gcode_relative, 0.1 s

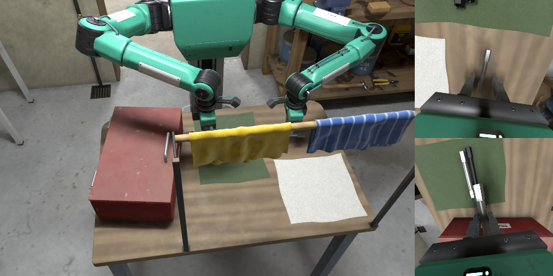R 593 -91 172, 1 -1 -100, 100 0 1, 20. L 515 238 57, 1 0 -100, -99 12 -1, 41. Base. Camera 1380 -193 1091, -63 9 -77, 14 99 0

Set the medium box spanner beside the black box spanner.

T1 G91 G1 X-4.3 Y16.1 Z-13.3 A0.0 B0.0 C0.0 S14.9
